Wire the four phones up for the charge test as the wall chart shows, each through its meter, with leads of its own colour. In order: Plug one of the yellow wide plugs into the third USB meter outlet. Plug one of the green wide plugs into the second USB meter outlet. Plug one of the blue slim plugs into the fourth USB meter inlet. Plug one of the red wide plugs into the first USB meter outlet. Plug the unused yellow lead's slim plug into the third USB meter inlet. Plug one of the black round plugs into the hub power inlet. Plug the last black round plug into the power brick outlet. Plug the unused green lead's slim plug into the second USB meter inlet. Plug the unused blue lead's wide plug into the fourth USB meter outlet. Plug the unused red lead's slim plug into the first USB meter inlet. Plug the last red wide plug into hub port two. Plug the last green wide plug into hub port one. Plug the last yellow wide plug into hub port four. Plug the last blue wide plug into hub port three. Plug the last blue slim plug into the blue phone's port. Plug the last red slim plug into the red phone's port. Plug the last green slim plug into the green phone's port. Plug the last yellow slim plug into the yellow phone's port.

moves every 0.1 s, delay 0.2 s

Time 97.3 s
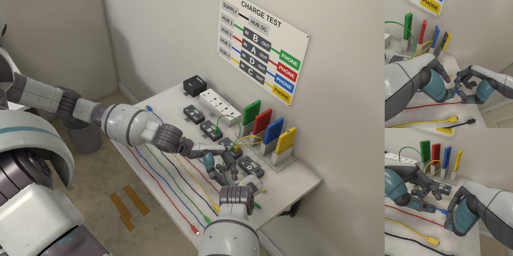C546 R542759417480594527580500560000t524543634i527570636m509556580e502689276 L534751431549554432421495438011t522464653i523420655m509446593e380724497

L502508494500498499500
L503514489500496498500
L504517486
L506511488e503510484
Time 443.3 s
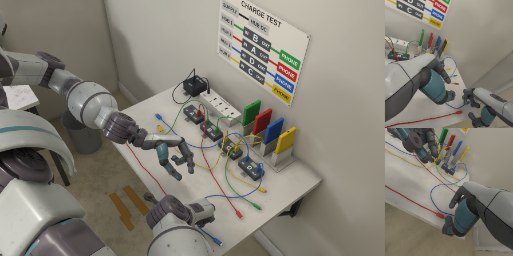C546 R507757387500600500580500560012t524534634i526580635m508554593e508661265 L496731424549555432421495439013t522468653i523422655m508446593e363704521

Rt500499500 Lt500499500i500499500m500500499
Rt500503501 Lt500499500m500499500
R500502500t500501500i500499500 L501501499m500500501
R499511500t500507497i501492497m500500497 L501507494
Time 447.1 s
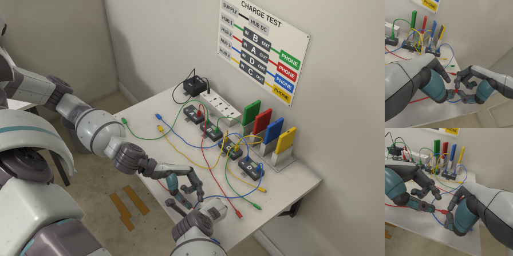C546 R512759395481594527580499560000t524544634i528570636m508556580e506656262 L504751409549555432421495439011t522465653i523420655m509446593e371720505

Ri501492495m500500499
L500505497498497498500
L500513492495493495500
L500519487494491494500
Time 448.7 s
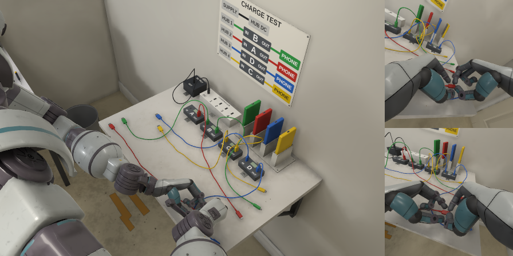C546 R512759395481594527580499560000t524544634i527570636m508556579e506656262 L507759402560546434428496431011t522465653i523420655m509446593e364733488

Li501505500
L500500500t500497500i500505500
Lt500497500i500505500
Lt500497500i500503500
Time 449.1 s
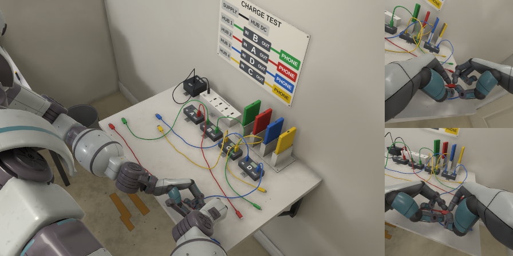C546 R512759395481594527580499560000t524544634i527570636m508556579e506656262 L507759402558545432425498434004t521460653i524426655m509446593e365732490

Lt500497501i500499500
Lt500501500i500502499
Lt501494498i502509497m500500498
Lt501488496i502516495m500501496
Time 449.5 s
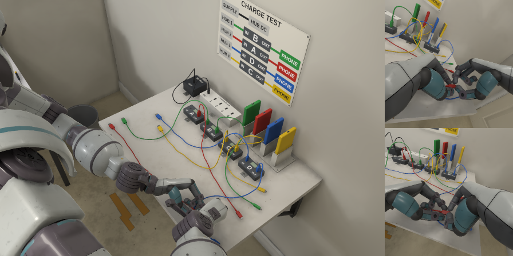C546 R512759395481594527580499560000t524544634i527570636m508556579e506656262 L507759402558545432425498434001t521458654i524427655m509446593e365732490

Lt502484495i503519494
Lm500500496
Li503517494m500500496
Lm500500496
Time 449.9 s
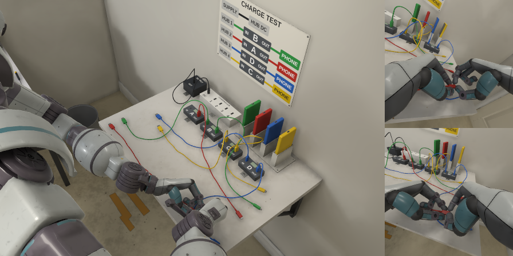C546 R512759395481594527580499560000t524543634i527570636m508556579e506656262 L507759402558545432425498434000t521457653i524430655m509446589e365732490

Lt505485496m500500497
Lt506485496
Lt507486496
hold
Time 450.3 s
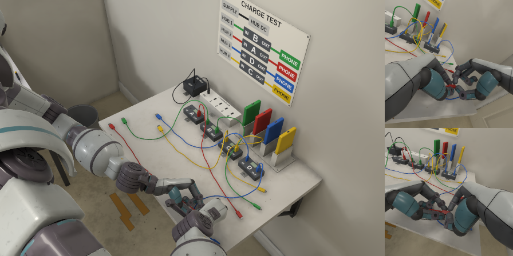C546 R512759395481594527580499560000t524544634i527570636m508556579e506656262 L507759402558545432425498434000t522457653i525430655m509446585e365732490

hold
L500500499t504485495
hold
hold
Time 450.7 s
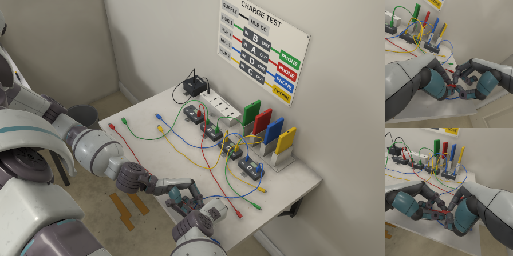C546 R512759395481594527580499560000t524544634i527571636m508556579e506656262 L507759402558545432425498434000t524457653i525430655m509446585e365732490

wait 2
Rt501505498i501496498
Rt500500501i500499500
Rt500499500i500501500
hold
R500500500t500498500i500502500
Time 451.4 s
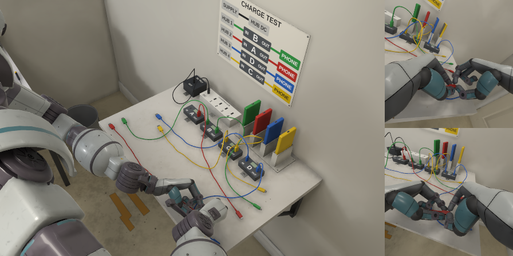C546 R513759395481594527580499560000t524544634i527571636m508556579e506656262 L507759402558545432425498434000t525458653i525430655m509446585e365732490

Rt500498500i499502500
Rt500494500i499505500m500500501
Rt500493499i499508499m500499506
Rt500496499m500498509
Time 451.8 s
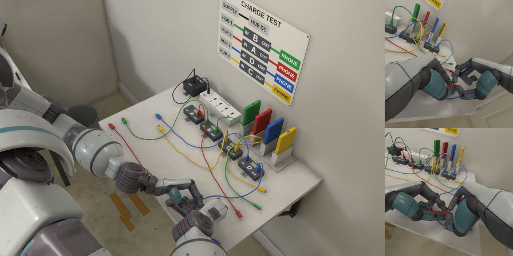C546 R513759395481594527580499560003t524541634i527573636m508556579e506656262 L507759402558545432425498434000t526458653i525430655m509446585e365732490

Rm500499509
Rt501501500m500500507
hold
Rm500500503
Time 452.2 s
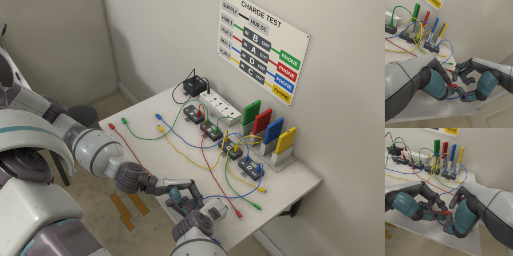C546 R513759395481594527580499560010t524536633i526580635m508554588e506656262 L507759402558545432425498434000t526458653i525430655m509446585e365732490

R500499500i500499500
hold
hold
R503494496502500502500
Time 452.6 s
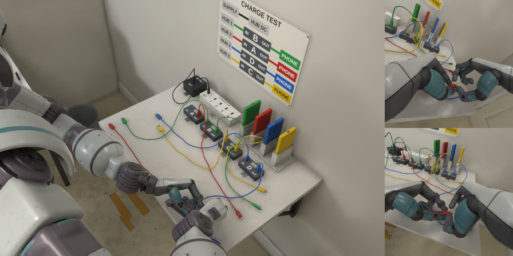C546 R512759395481594527580499560010t524537633i526580635m508554593e506656262 L507759402558545432425498434000t526458653i525430655m509446585e365732490

R507485490505500505500
R513478482508500507500
R518478475510500507500
R517484477509500506500
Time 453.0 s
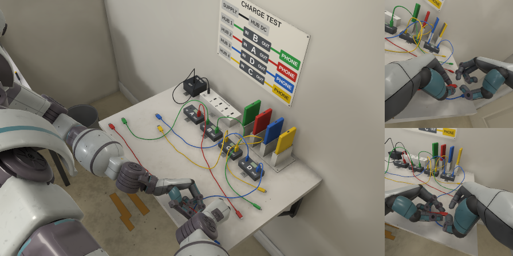C546 R514755393477592531580500560009t524537633i526579635m508554593e505652259 L507759402558545432425498434000t526458653i525430655m509446585e365732490

R510493487
hold
hold
hold
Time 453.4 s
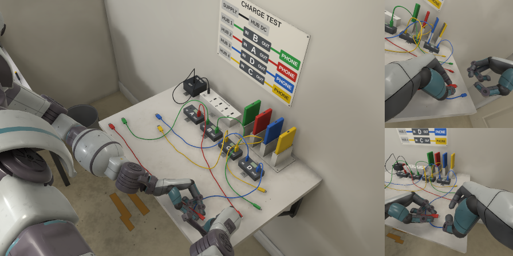C546 R519749386471587540580499560009t524537633i526579635m508554593e500642253 L507759402558545432425498434000t526458653i525430655m509446585e365732490

hold
hold
L494487514505501503500
L488474528510501507500e510468543
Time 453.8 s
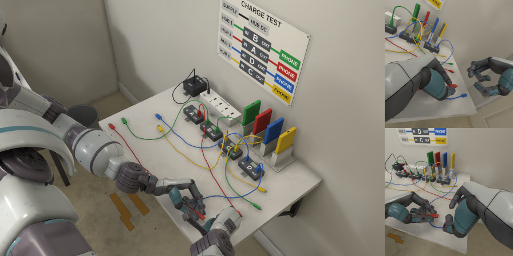C546 R519749386471587540580499560009t524537633i526579635m508554593e500642253 L507759402558545432425498434000t526458653i525430655m509446585e365732490

L485464540513502509500e513455555
R500500501 L482464541513502510500e512452554
R500500500 L482462543514502511500e510450550
L482461542515502511500e509448546
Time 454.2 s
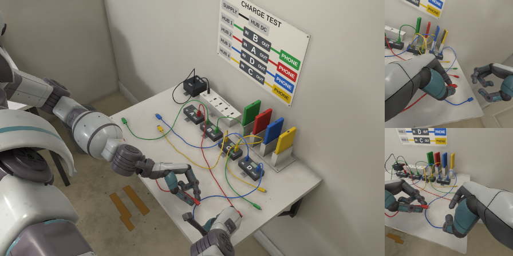C546 R519749386471587540580499560009t524537633i526579635m508554593e500642253 L502749414553558438424500435000t526458653i525430655m509446585e367722503

L482460542515503511500e508447541
L482463542514502512500e506447537
L486467546514502512500e506448533
L491471550515502512500e505448530
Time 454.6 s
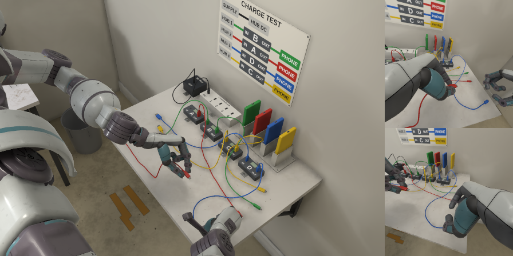C546 R519749386471587540580499560009t524537633i526579635m508554593e500642253 L494734431542576451423502437000t526458653i525430655m509446585e370702522

L497482554515502512500e504453525
L504488556515502512500e503457519
L507495557515502512500e504463515
R499499502 L509496557515502511500e505467512
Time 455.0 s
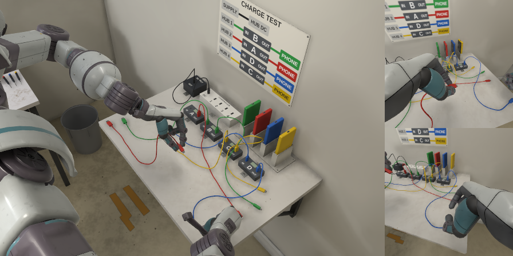C546 R519749386471587540580499560009t524537633i526579635m508554593e500642253 L491725452528590466421502439000t526458653i525430655m509446585e371682534

R495497513500500497500 L509500557515502511500e505472510
R490491528501499492500 L510498558514502511500e506474508
R484487542501499488500 L509499557514501511500e507477506
R480485550501499486500 L509500557514501510500e508480505
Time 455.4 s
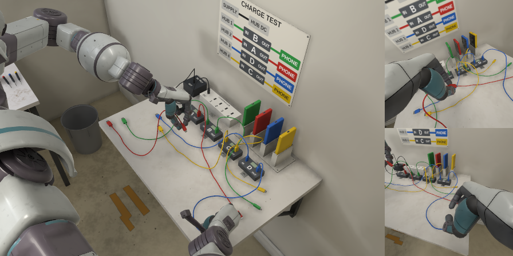C546 R518748391475588540580495560009t524537633i526579635m508554593e502645255 L494724479511599487419502442000t526458653i525430655m509446585e373666540

R480482555501498485500 L510499556515502510500e509481504
R480484555501498485500 L510499556515502510500e510483503
R482487556501498484500e519546542 L510499556514501510500e511484501
R485492557502499484500e518549549 L509501556514501510500e512486501
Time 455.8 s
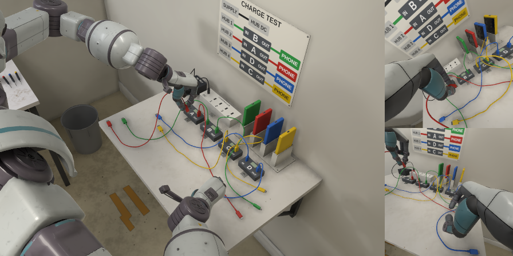C546 R511742410490591540576481562009t524537633i526579635m508554593e507656262 L496724500498600504417501444000t526458653i525430655m509446585e375660541

R490497559502499484500 L509505554515502511500e515489499
R494504559501498485500 L509513549516502511500e519495498
R498507559501498484500 L507528535516502511500e524504494
R498509559501498484500 L505543520516502510500e528514490
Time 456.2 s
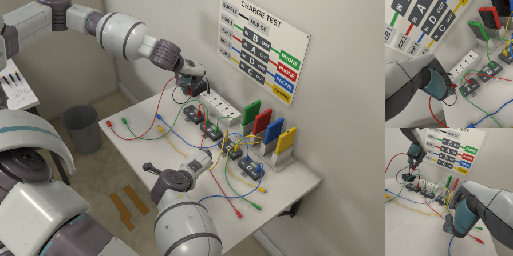C546 R507740433509590542569464563009t524537633i526579635m508554593e514675281 L499725523483596524416499445000t526458653i525430655m509446585e380654541

R498509558502499485500 L503552506514502509500e529521487
R498508556502499485500 L502551499511501507500e526522486
R499508548501499487500 L500540497507501504500
R499506537501499490500 L500527497
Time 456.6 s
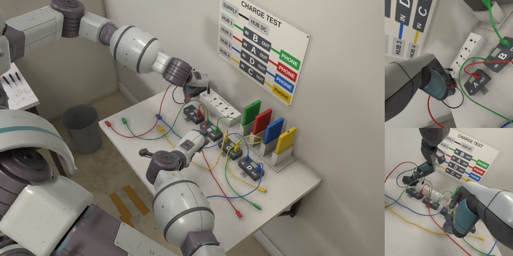C546 R507743460529585544557448564009t524537633i526579635m508554593e516696311 L501744532470585544416497447000t526458653i525430655m509446585e393661537

R499504520501499494500 L499514499
L499506498
hold
hold
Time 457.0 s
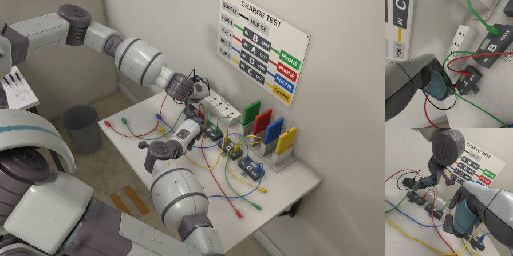C546 R507744470536582545550442564009t524537633i526579635m508554593e515702321 L500751532469583546415498447000t526458653i525430655m509446585e395665535

R501501500
hold
hold
hold
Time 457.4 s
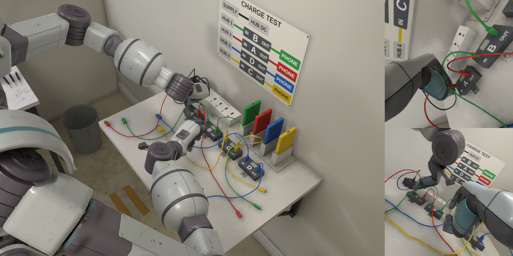C546 R507744470536582545550442564009t524537633i526579635m508554593e515702320 L501751532469583546415498447000t526458653i525430655m509446585e395665535

L501502501498499501500
L503503503496498501500
L503504503496498501500
L501504501
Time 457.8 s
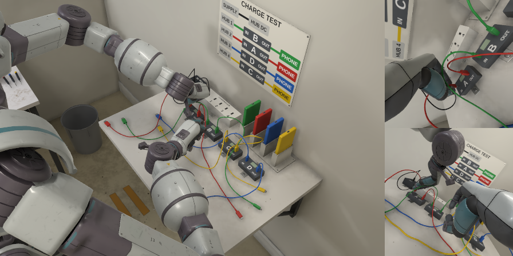C546 R507744470536582545550442564009t524537633i526579635m508554593e515702321 L501752532468584545416496446000t526458653i525430655m509446585e395665535

L499504499
L498503499
L497502498
L497502498
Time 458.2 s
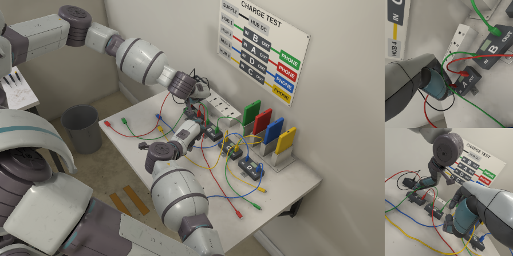C546 R507744470536582545550442564009t524537633i526579635m508554593e515702321 L501753532467585542416495446000t526457653i525430655m509446585e395665534

L497502498
L498502499500501500500
L498502499500503500500
L498502499500505500500
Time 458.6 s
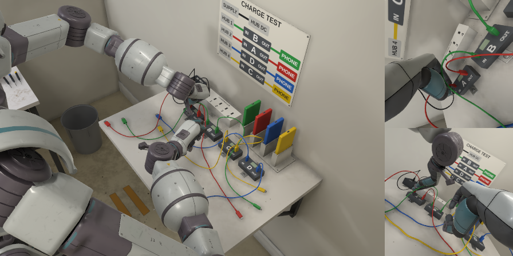C546 R507745470536582545550442564009t524537633i526579635m508554593e515702321 L500753532468585542416495446000t527458653i524430655m509446585e394666534

L500502500500505500500
L501502502500501501500
L502503503500495501500e509500497
L502503502500490500500
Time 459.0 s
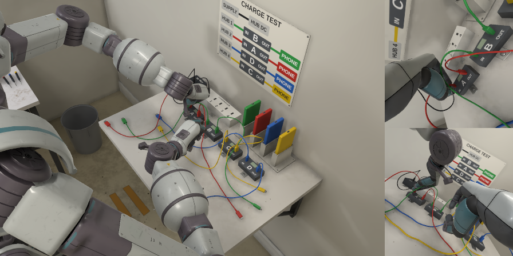C546 R507744470536582545550442564009t524537633i526579635m508554593e515702320 L501753532470585544413495450000t527458653i524430655m509446585e393665535

L501504501500494500500
L499504500500501500500
L498503500500504500500
hold
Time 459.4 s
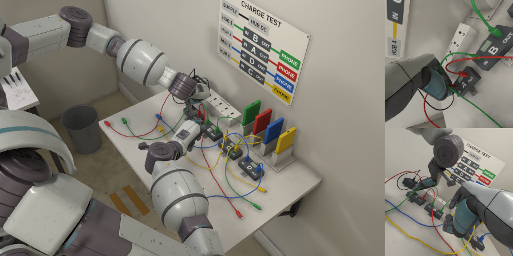C546 R507745470536582545550442564009t524537633i526579635m508554593e515702321 L501754532467585542417495444000t525457653i524430655m509446585e396666534

hold
hold
hold
hold
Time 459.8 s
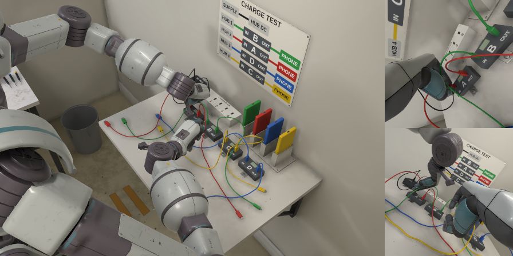C546 R507744470536582545550442564009t524537633i526579635m508554593e515702321 L501754532468585542416495446000t525457653i524430655m509446585e395665534

L498504501500499501500
L498504501500496501500
L499505500500495500500
L499505499500500500500
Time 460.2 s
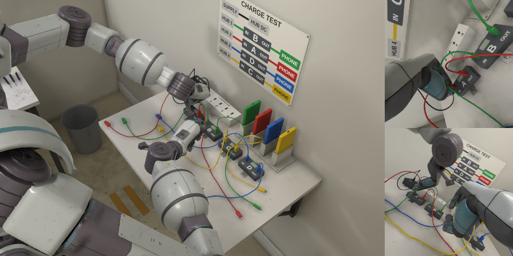C546 R507744470536582545550442564009t524537633i526579635m508554593e515702320 L501754532467584542417495445000t525457653i524430655m509446585e395666534

L498505499500504500500
L497506500500502501500
L498507501499498500500
L499507500
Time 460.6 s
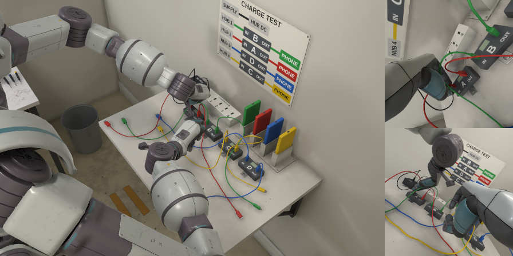C546 R507744470536582545550442564009t524537633i526579635m508554593e515702321 L501754532468585542416495445000t525457653i524430655m509446585e395666534

hold
L498506500500500501500
hold
hold
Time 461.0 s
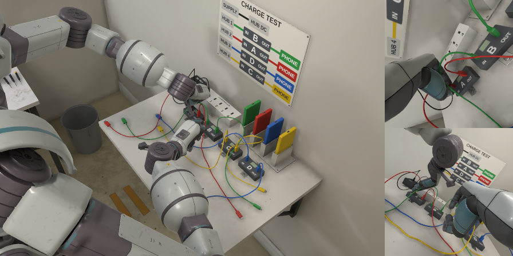C546 R507744470536582545550442564009t524537633i526579635m508554593e515702321 L501754532467585541418495444000t525457653i524430655m509446585e396667534

L499504500t495502500i499493500m500500507
Lt495504501i499490500
L500502500t495505501i499490500m500499506
Lt498503500i499495500
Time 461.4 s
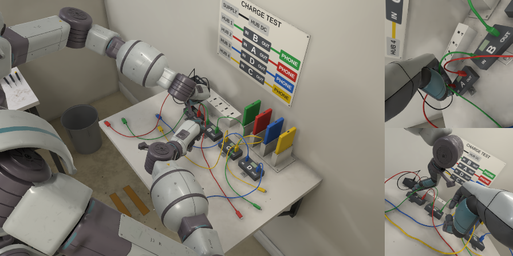C546 R507745470536582545550442564009t524537633i526579635m508554593e515702320 L501755531466585541418495444001t523458653i524427655m509446589e396667534

L500497500t500501500i500501500
L499499500t501499500m500500501
L498496502497498496500e491496505
L496492505494497492500t501499500i500501500
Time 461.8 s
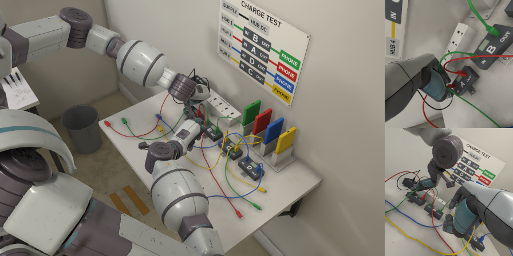C546 R507744470536582545550442564009t524537633i526579635m508554593e515702321 L501754532466585541418495444008t520462653i523421655m509445592e396667534

L494491507492496490500
L494492505492497490500
L496496503495498493500
hold
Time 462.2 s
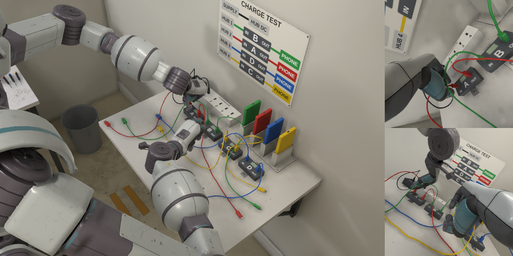C546 R507744470536582545550442564009t524537633i526579635m508554593e515702321 L500752533474591533420499440006t521461654i523423655m509445593e390665536

hold
hold
hold
hold
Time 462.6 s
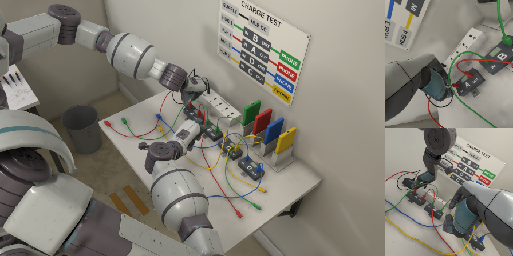C546 R507744470536582545550442564009t524537633i526579635m508554593e515702321 L499751533478593530420501440006t521461654i523423655m509445593e385666537

hold
hold
hold
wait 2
L500500498
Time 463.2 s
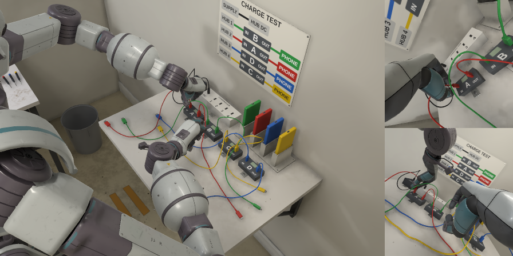C546 R507744470536582545550442564009t524537633i526579635m508554593e515702321 L499751533478593530420501440006t521461654i523423655m509445593e385666537

L500501496
L500501497500500501500
hold
L500500500
hold
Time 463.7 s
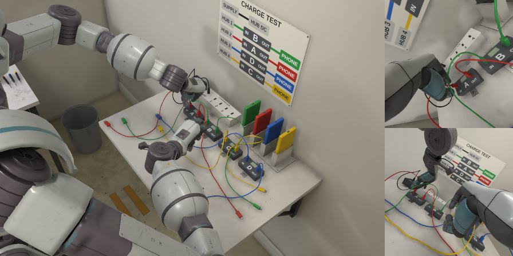C546 R507744470536582545550442564009t524537633i526579635m508554593e515702321 L499751532477593530420500440006t521461654i523423655m509445593e386666537

Lt501493500i502503500
Lt502490498i503508498
Lt502489498
Lt502489497i502508498
Lt503489497i502508497
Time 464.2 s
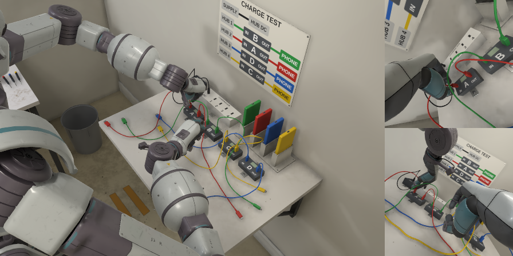C546 R507744470536582545550442564009t524537633i526579635m508554593e515702321 L499751532477593530420500440000t522453653i526428654m509445593e386666537

Lt503488496
Lt503487495
Lt502486495
Lt502486495
